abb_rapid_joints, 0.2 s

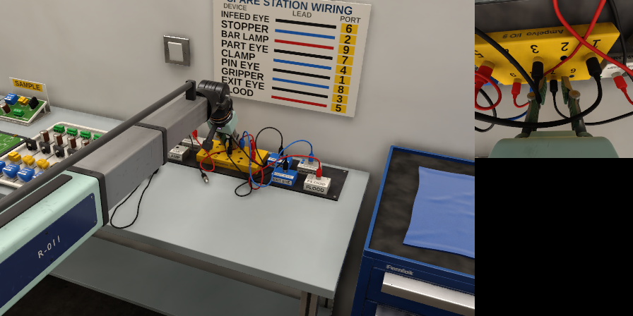R joints -2 86 196 196 0 -56 2, 1014 28 57, 50 2 -87, 1 100 2, 27. Torso joints 684. Base. Camera -130 -475 753, 79 33 -52, 39 -92 1
MoveAbsJ [-1.6,86.0,196.2,196.2,0.1,-56.0,2.4], vmax, fine, tool0;
g_MoveTo 27.4;
Set_torso [683.8];
Set_base [0.0,0.0,0.0];

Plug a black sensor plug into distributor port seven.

MoveAbsJ [-1.6,86.8,194.2,194.2,0.1,-56.8,2.5], vmax, fine, tool0;
g_MoveTo 27.6;
